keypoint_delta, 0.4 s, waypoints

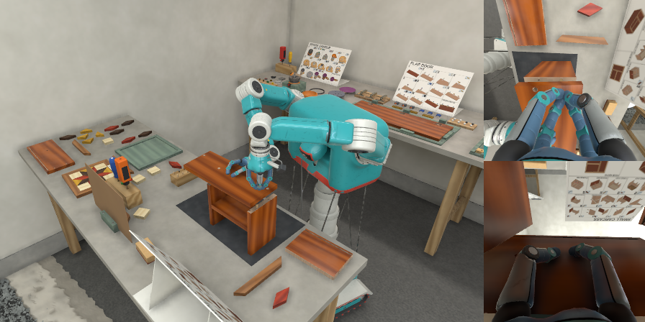R -52 722 1063, -71 1 -71, 50 -70 -51, 22, tips 0 -17 121, 18 0 122, 0 18 121, -17 0 121. L 46 661 917, -1 100 0, 1 0 -100, 0, tips 0 4 124, 9 0 125, 0 -6 124, -9 0 124. Base. Camera 967, -1 52 85, 100 2 0

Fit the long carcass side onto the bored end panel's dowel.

R500502503508487491493508507t500526483i460500460m501461462r539500462 L499505505500500500500500500t500495498i492500496m500508496r507500496 B500500500
